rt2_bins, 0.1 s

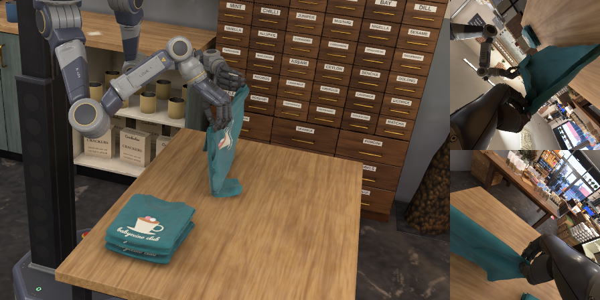R 539 -161 1044, 2 0 -100, 100 2 2, 2, tips 16 42 121, 20 59 125, 4 59 124, -13 55 122, -28 56 109. L 531 198 1041, 96 -29 -3, 29 96 0, 0, tips 17 -44 122, 22 -59 126, 4 -53 123, -12 -52 122, -27 -53 109. Base. Camera 884 -1492 1642, -20 87 -44, 96 27 9

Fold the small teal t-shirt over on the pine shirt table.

0 128 128 128 128 128 128 255 128 128 128 128 128 128 128 128 128 128 128 128 128 128 128 128 128 128 128 128 128 255 128 128 128 128 128 128 128 128 128 128 128 128 128 128 128 128 128 128
